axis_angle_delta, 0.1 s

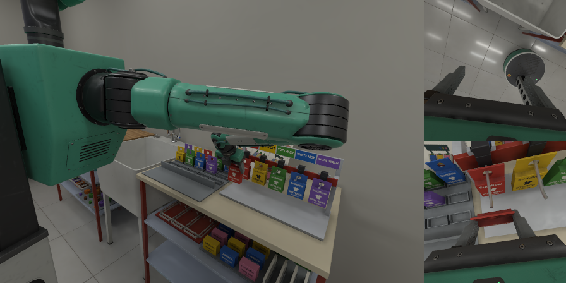R 494 -406 138, 56 -14 -82, -25 -97 0, 61. L 401 502 375, 0 0 -100, 0 -100 0, 110. Base. Camera -276 -592 481, 89 35 -28, 38 -92 6

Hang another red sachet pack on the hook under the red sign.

right position: 1.7 -0.5 -0.2; rotation: 0.15 -0.98 0.16 0.1; gripper: 5.9
left position: 0.0 0.0 0.0
base: 0.0 0.0 0.0
